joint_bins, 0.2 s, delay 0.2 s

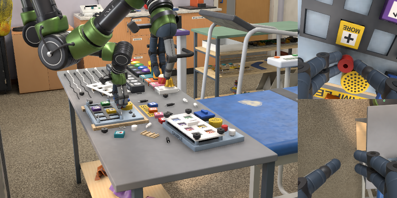R joints 41 10 121 -28 -100 -146, 378 -547 1151, 0 0 -100, -4 100 0, 20, tips 0 -19 145, 12 18 147, -12 18 147. L joints -23 2 80 -31 -103 -58, 421 129 856, 1 -4 -100, -18 98 -4, 16, tips 0 17 145, 12 -17 147, -12 -16 147. Torso joints 799. Base. Camera 48 -1457 1387, 29 91 -30, 95 -31 -3

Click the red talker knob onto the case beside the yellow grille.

128 128 128 128 128 128 41 128 128 128 128 128 128 128 128 128 107 130 133 130 114 141 2 128 128 128 128 128 128 128 128 128 128 128 128 128
